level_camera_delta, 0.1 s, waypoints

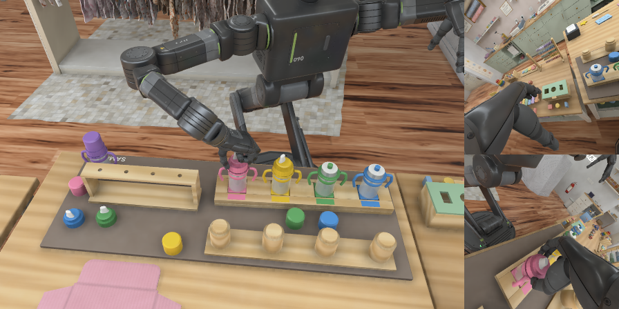R 10 713 677, 1 100 0, 92 -1 40, 47, tips 15 17 124, 24 79 125, 6 79 125, -10 40 64, -21 39 58. L 569 504 863, 0 100 0, -30 0 95, 96, tips 15 12 123, 21 -106 124, 4 -106 125, -13 -107 122, -28 -104 102. Base. Camera 855, 0 71 70, 100 1 0

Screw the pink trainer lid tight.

R500500499500501501485t503536489i498480497m499481495r500500497l501500497 L500500500500500500500 B500500501
